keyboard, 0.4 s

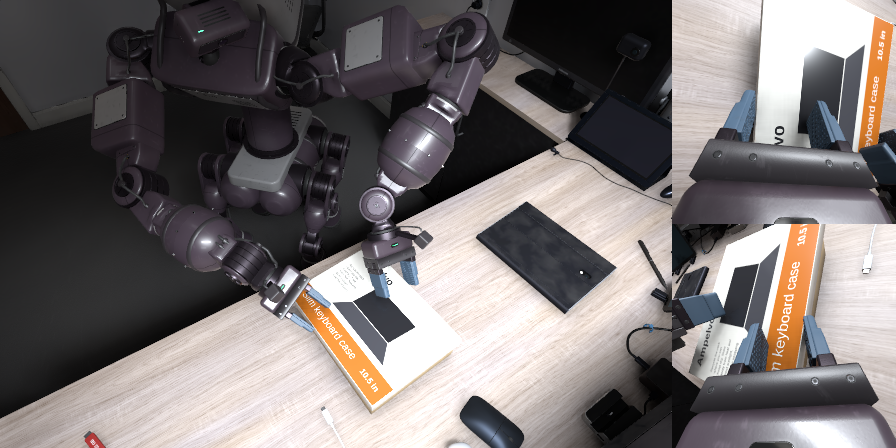R -44 767 393, 80 42 -43, -57 29 -77, 46. L 122 760 457, 24 70 -67, -85 -18 -49, 65. Camera 844, 0 78 63, 100 0 0

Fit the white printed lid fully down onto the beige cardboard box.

R> d2 f3 s2 i2 j2 x1 L> d1 f4 s2 i2 j2 x1
